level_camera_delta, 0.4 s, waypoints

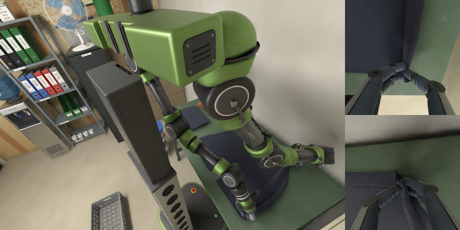R 549 909 543, 6 98 21, 42 17 -89, 1, tips 0 -7 143, 12 6 147, -12 16 144. L 195 898 279, 10 99 -7, 40 -11 -91, 0, tips 0 10 143, 12 -2 145, -12 -4 144. Base. Camera 935, -12 63 77, 98 18 0

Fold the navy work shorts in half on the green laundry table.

R492481519527498499499t500522487i500477488m500490496 L485464536479500488500t500480489i500517490m500513494 B500500500
